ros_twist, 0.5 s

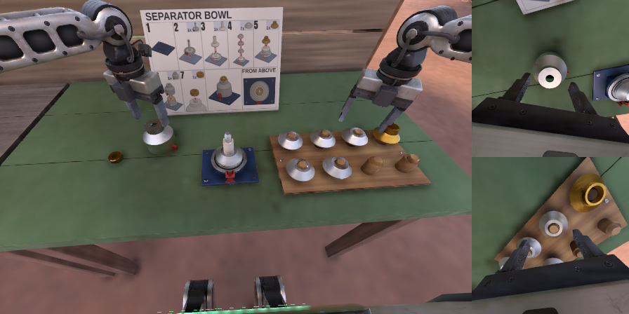R 477 -352 97, -1 0 -100, -50 -87 0, 86. L 511 204 103, 0 0 -100, -40 -92 0, 76. Base. Head -3 52. Camera 115 -4 423, 62 -3 -78, -4 -100 0

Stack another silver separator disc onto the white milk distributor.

right_twist: {linear: {x: 0.002, y: -0.018, z: -0.021}, angular: {x: 0.00, y: 0.00, z: 0.00}}
right_gripper: {position: 0.086}
left_twist: {linear: {x: 0.000, y: 0.000, z: 0.000}, angular: {x: 0.00, y: 0.00, z: 0.00}}
left_gripper: {position: 0.076}
cmd_vel: {linear: {x: 0.000, y: 0.000}, angular: {z: 0.000}}
head: {pan: 0.00, tilt: 0.00}
